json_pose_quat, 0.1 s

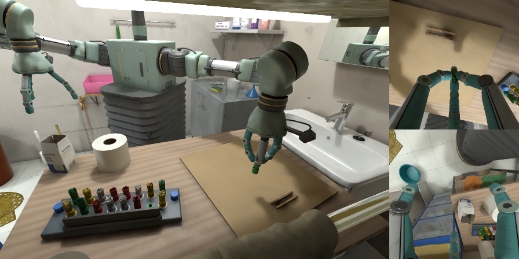R 449 -81 202, 0 0 -100, 0 100 0, 142, tips 0 -82 147, 71 41 147, -71 41 147. L 369 610 120, 0 1 -100, 100 4 0, 9, tips 0 13 146, 11 -6 146, -11 -6 146. Base. Camera 784 590 413, -81 -32 -48, -38 92 3
{"right": {"position": [0.449, -0.081, 0.202], "rotation": [0.001, 0.000, -1.000, 0.001], "gripper": 0.142, "thumb": [0.000, -0.082, 0.147], "index": [0.071, 0.041, 0.147], "middle": [-0.071, 0.041, 0.147]}, "left": {"position": [0.369, 0.610, 0.120], "rotation": [0.002, -0.692, -0.722, -0.002], "gripper": 0.009, "thumb": [0.000, 0.013, 0.146], "index": [0.011, -0.006, 0.146], "middle": [-0.011, -0.006, 0.146]}, "base": [0.000, 0.000, 0.000]}

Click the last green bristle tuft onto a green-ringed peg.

{"right": {"rotation": [0.001, 0.000, -1.000, 0.000]}, "left": {"position": [0.408, 0.558, 0.123], "rotation": [0.001, -0.643, -0.766, -0.001], "gripper": 0.018, "thumb": [0.000, -0.010, 0.132], "index": [-0.017, 0.010, 0.123], "middle": [0.018, 0.010, 0.123]}}
